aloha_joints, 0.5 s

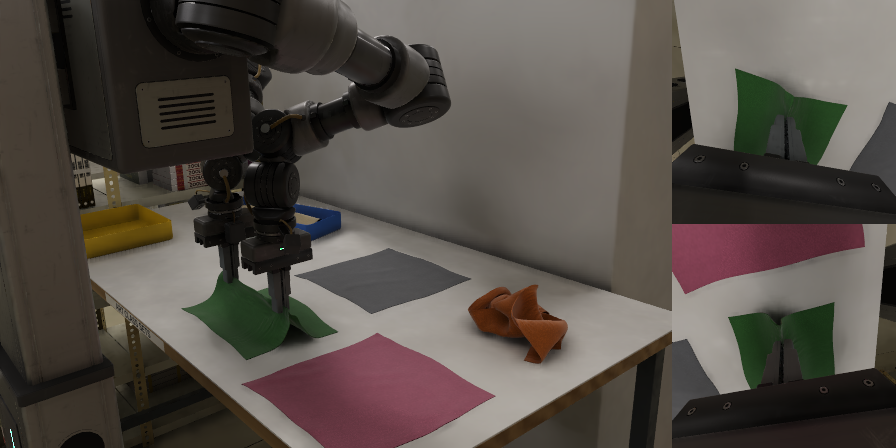R joints 73 -10 -121 114 -72 -27 127, 257 -8 62, 0 0 -100, -100 3 0, 2. L joints 72 17 -125 131 -70 -39 111, 262 172 62, 0 0 -100, 100 -3 0, 2. Torso joints 859. Base. Camera -288 -893 514, 58 76 -29, 79 -61 -4
[1.251, 0.290, -2.173, 2.288, -1.226, -0.678, 1.938, 0.02, 1.266, -0.181, -2.105, 1.992, -1.253, -0.466, 2.209, 0.02, 0.859, 0.000, 0.000, 0.000]

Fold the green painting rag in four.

[1.407, 0.249, -2.158, 2.428, -1.258, -0.568, 2.100, 0.03, 1.436, -0.208, -2.067, 2.119, -1.231, -0.352, 2.329, 0.03, 0.858, 0.000, 0.000, 0.000]
